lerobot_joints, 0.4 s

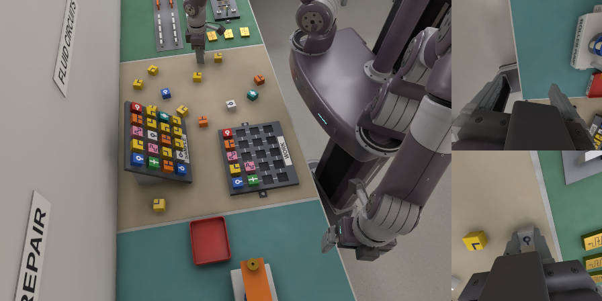R joints 44 36 33 86 0 25 -24, 350 -466 22, 0 0 -100, -34 -94 0, 29. L joints 46 11 15 124 0 31 19, 266 399 167, -1 -1 -100, 91 -42 0, 94. Torso joints 751. Base. Camera 572 498 868, -17 -52 -84, -94 34 -2
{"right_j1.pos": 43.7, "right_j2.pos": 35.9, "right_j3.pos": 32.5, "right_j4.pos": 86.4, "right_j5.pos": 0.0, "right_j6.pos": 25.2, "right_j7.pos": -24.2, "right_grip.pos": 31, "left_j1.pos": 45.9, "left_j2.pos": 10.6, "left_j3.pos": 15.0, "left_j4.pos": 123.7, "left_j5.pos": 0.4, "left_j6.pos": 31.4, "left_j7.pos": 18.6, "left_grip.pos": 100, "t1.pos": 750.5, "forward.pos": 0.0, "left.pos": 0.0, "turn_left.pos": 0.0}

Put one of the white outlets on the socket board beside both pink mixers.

{"right_j1.pos": 43.6, "right_j2.pos": 31.9, "right_j3.pos": 31.6, "right_j4.pos": 88.6, "right_j5.pos": 0.0, "right_j6.pos": 27.9, "right_j7.pos": -24.0, "right_grip.pos": 0, "left_j1.pos": 46.0, "left_j2.pos": 10.6, "left_j3.pos": 15.1, "left_j4.pos": 123.7, "left_j5.pos": 0.4, "left_j6.pos": 31.4, "left_j7.pos": 18.6, "left_grip.pos": 100, "t1.pos": 750.6, "forward.pos": -0.1, "left.pos": -0.1, "turn_left.pos": 0.0}
